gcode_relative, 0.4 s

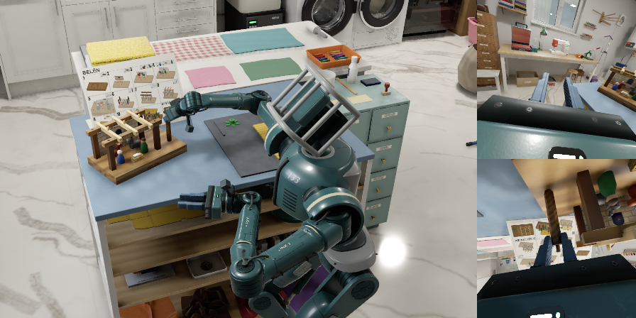R 440 -581 150, 40 -66 -63, 85 53 -1, 19. L 455 13 186, 97 -26 0, -26 -97 -1, 30. Base. Camera 565 1356 1225, -17 -82 -55, -98 20 0

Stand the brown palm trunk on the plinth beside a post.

T1 G91 G1 X-0.2 Y0.1 Z-2.1 A0.0 B0.0 C0.0 S0.0
